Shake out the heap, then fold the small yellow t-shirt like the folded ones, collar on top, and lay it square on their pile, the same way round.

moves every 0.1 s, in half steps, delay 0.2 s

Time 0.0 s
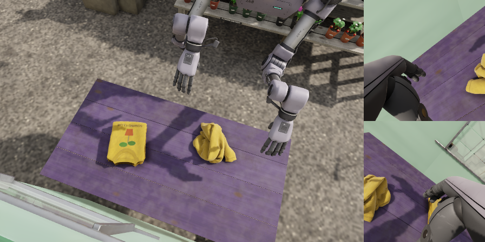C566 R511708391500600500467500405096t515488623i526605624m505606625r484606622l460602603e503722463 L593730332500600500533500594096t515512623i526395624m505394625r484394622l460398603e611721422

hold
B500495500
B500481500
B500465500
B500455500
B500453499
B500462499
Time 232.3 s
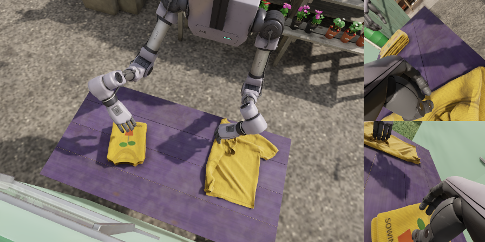C566 R441746358505600496565493424036t515521624i523573625m505572625r487573622l466574610e451743436 L554772351497600493598501481009t515465624i522441625m505441625r488440622l469439609e595763414

L501518498
L500506500
hold
hold
hold
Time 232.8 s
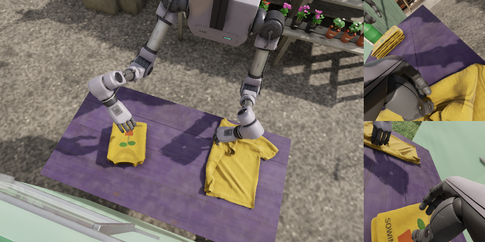C566 R441746357505600496565493424036t515521624i523573625m505572625r487573622l466574610e451743436 L554778351500600500598500481011t515466624i522441625m505440626r488440622l469439609e594763414

hold
L506500496
L513500495501500503500
L520500493500500504500
L522502494501500507500
L525502493501500507500
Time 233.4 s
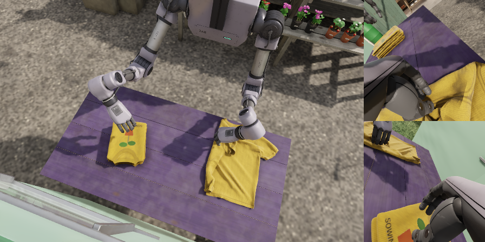C566 R441746358505600496565493424036t515521624i523573625m505572625r487573622l466574610e451743436 L556778351499600500598501481011t515466624i522441625m505440626r488440622l469439609e596763413

L525502491501500507500
L528502490501500507500
L530500491501500507500
L531500489501500507500
L531500489501500507500
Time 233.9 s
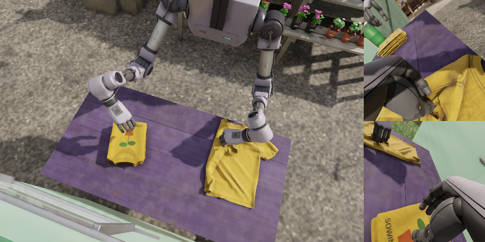C566 R441746357505600496565493424036t515521624i523573625m505572625r487573622l466574610e451743436 L563778348492600502598508481010t515466624i522441625m505440626r488440622l469439609e612761411

L531500489501500507500
L533500490501500507500
L533502490501500507500
L533502490501500507500
L531500489501500507500
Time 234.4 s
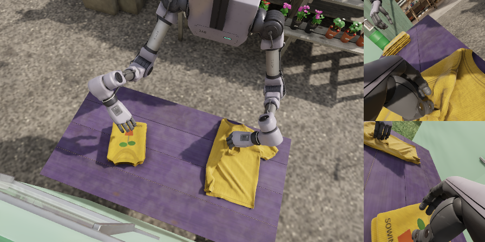C566 R441746357505600496565493424036t515521624i523573625m505572625r487573622l466574610e451743436 L571778346486599503597514481010t515466624i522441625m505440626r488440622l469439609e626756409

L531500489501500507500
L531500489501500507500
L529500488501500507500
L528500490
L525500491500500504500
